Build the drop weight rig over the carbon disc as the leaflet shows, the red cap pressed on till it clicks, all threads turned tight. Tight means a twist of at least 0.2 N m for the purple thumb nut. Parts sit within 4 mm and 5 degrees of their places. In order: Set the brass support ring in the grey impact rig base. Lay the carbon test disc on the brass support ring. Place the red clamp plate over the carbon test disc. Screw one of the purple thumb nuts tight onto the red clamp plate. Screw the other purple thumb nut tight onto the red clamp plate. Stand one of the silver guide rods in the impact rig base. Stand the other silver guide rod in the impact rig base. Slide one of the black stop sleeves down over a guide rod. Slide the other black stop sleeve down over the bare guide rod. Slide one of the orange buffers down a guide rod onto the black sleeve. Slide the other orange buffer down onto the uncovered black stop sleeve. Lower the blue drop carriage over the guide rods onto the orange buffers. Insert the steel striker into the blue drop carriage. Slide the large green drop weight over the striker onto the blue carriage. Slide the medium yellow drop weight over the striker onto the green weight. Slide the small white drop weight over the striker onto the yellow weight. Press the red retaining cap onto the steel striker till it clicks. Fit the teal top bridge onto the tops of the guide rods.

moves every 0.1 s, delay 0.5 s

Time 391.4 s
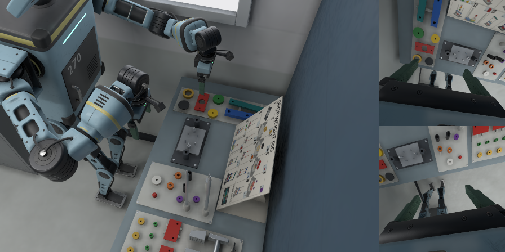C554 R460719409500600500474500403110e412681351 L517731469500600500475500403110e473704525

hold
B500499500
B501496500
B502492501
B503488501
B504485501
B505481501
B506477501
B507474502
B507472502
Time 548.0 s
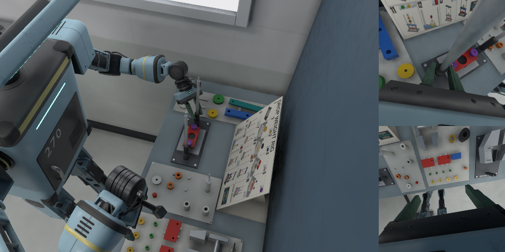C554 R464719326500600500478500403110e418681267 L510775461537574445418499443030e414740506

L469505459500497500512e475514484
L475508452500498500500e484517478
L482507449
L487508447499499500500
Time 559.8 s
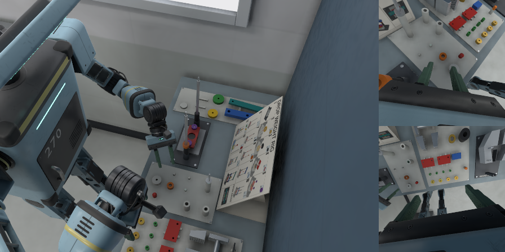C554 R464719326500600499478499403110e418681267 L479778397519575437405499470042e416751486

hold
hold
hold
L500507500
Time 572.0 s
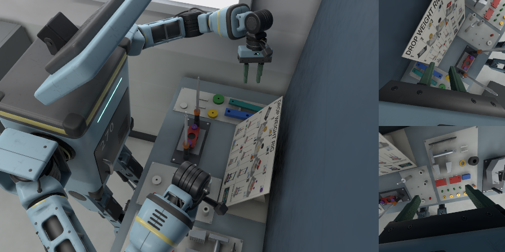C554 R503720329500600499473499404110e453681272 L560710449500594466400499496036e504691511

hold
hold
hold
hold
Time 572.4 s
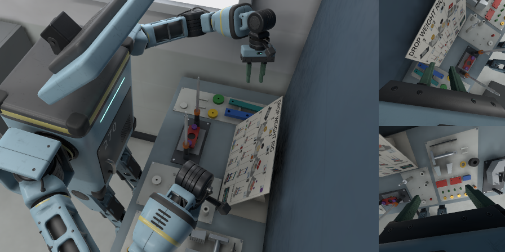C554 R503719329500600500473500404110e455681272 L560709449501594466400500497036e506691511

hold
R494505497 L500500500501503500500
R486510492 L499500500501507500500
R476516485 L499500500502511500500
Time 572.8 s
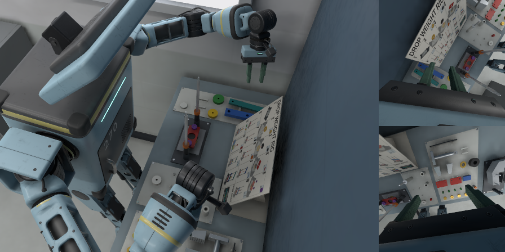C554 R504719329500600499473500404110e455681272 L561709449501594466400499497036e506691511

R468520481 L499500501503515500500e504493496
R465522480 L499501502503518499500e504487498
R467522481 L499502503503519499500e503485499
R475518486 L500504504503518499500
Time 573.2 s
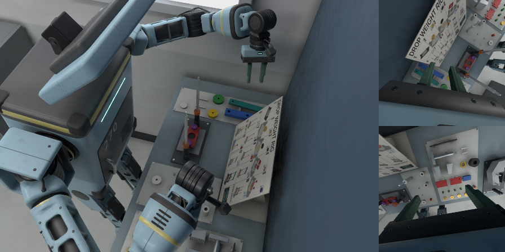C554 R502721328500600499473499404110e452682270 L561709450500594466400500500036e507691511

R484513491 L501505504504518499500e504491496
R493507496 L501507504504519499500e503491497
L502507505503519498500e503494498
L502510506502518498500e502499498
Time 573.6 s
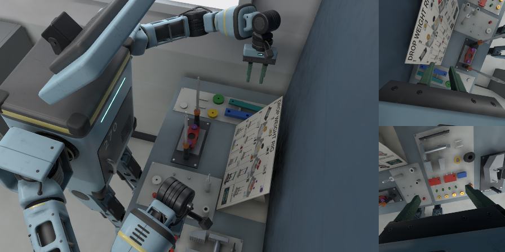C554 R489729320500600499473500404110e436685263 L560710450493595471403500522036e508687509

L501513506503518498500e501498499
L502515507503519498500e499496501
L502519508502519498512e499500501
L502524510502518498500
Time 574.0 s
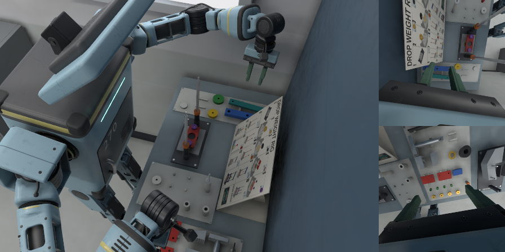C554 R483734317500600500473500404110e431686261 L560711452488597478411499546036e509684508

L501527511502518497500
L501534512502519497500
L501537513501519497500
L502541514501518497500
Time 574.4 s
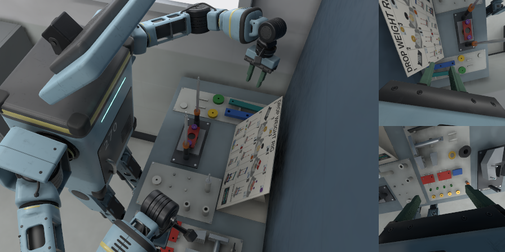C554 R483734317500600499473500404110e431686261 L561718455485598486429499571036e510683508

L502546515501518497500
L501549516501518497500
L501550516501519496500e492512506
L501549515501519496500
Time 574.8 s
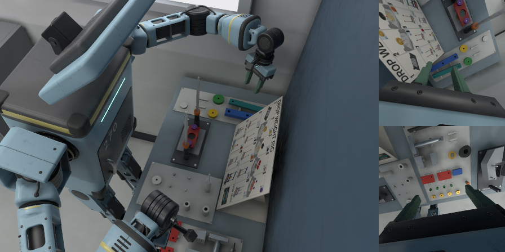C554 R483734317500600500473500404110e431686261 L562729459486599492449499586048e509686509

L501547514500518496500
L501545512500518496500
L502541510500519495500
L502537506500518495500
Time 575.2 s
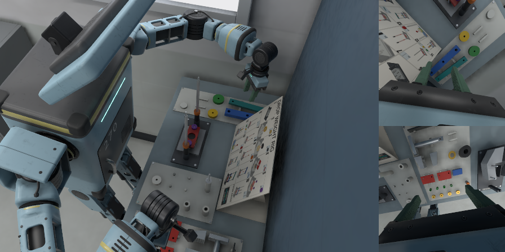C554 R483734317500600500473500404110e431686261 L562751466488599498477500597048e505694512

L502533503499515496500
L501526501499512497500
L501517500499508498500
L501509500
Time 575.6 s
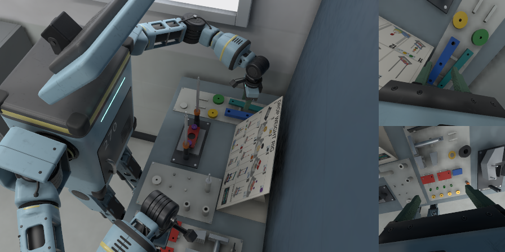C554 R483734317500600500473500404110e431686261 L563768471493600500501500600048e503698512

hold
L500500500
hold
hold
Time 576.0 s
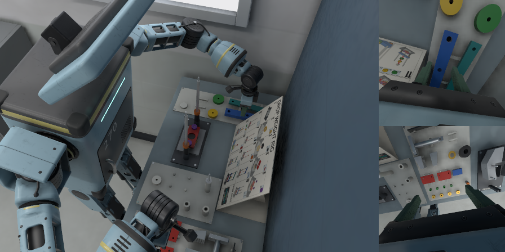C554 R483734317500600500473500404110e431685261 L563783473499600500524500597048e502703511

L499509500
L499517500
L499520500
L501515500
L500509500
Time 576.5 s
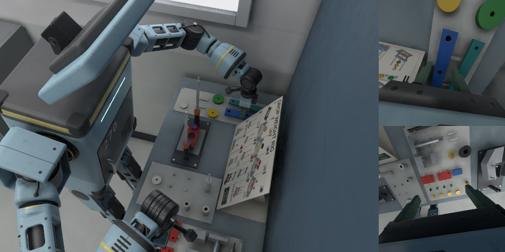C554 R483734317500600499473500404110e431685261 L563785473500600500527500596048e502704511

hold
L500500500
L500500500501500500472
hold
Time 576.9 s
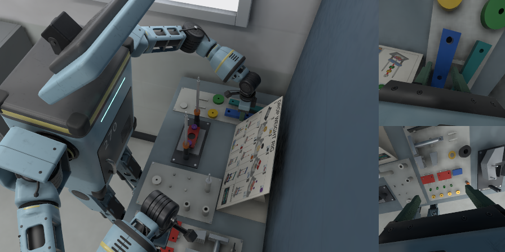C554 R483734317500600500473500404110e431686261 L563791473499600500527500596048e502707509

hold
hold
L500498500
L500491500
